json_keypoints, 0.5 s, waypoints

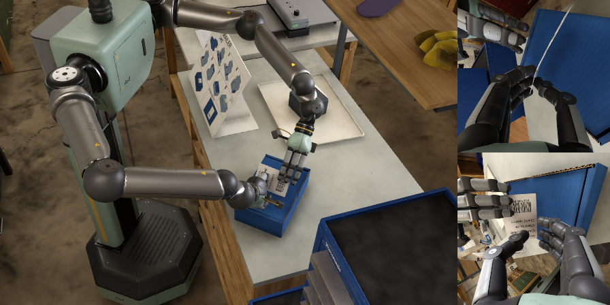R 610 -133 144, 7 72 -69, -7 -69 -72, 15, tips 0 -17 145, 23 15 147, 0 15 147, -23 15 146. L 668 -57 143, -8 -74 -66, -21 66 -72, 0, tips 0 7 145, 23 -5 146, 0 -7 147, -23 -7 146. Base. Camera 828 -1004 1225, -25 65 -72, 94 35 -1
{"right": {"points": [601.4, -219.2, 227.0, 611.4, -120.8, 156.9, 609.1, -144.6, 131.7], "thumb": [0.0, -16.9, 144.7], "index": [23.0, 15.1, 146.7], "middle": [0.0, 15.4, 146.7], "ring": [-23.0, 15.4, 146.3]}, "left": {"points": [677.3, 32.2, 222.3, 665.6, -50.4, 135.5, 669.8, -63.7, 149.8], "thumb": [0.0, 7.5, 145.4], "index": [23.0, -4.9, 146.4], "middle": [0.0, -6.9, 147.3], "ring": [-23.0, -7.1, 146.2]}, "base": [0.0, 0.0, 0.000]}

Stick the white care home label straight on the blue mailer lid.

{"right": {"points": [602.9, -207.4, 216.8, 613.0, -108.3, 147.6, 610.7, -131.9, 122.3], "thumb": [0.0, -17.1, 144.6], "index": [23.0, 15.4, 146.8], "middle": [0.0, 15.0, 146.3], "ring": [-23.0, 15.5, 146.2]}, "left": {"points": [678.9, 32.1, 206.4, 667.2, -50.4, 119.5, 671.4, -63.7, 133.9], "thumb": [0.0, 4.1, 144.2], "index": [23.0, -4.3, 146.2], "middle": [0.0, -0.9, 144.6], "ring": [-23.0, -6.9, 146.2]}, "base": [0.0, 0.1, 0.000]}
